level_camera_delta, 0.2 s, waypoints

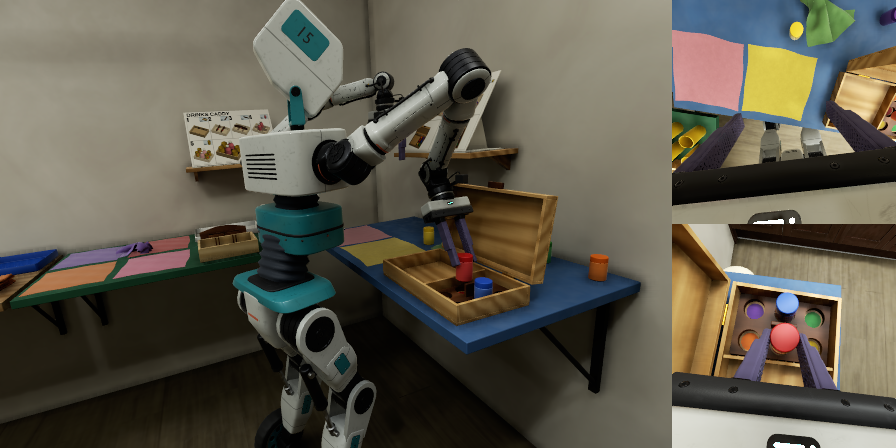R 310 327 858, 16 86 -47, -94 -1 -34, 41. L 182 71 1289, 0 100 0, 65 0 -76, 128. Base. Camera 1234, -2 23 97, 100 8 0

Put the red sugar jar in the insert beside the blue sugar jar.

R499518500501500500460 L500500500500500500500 B500500500
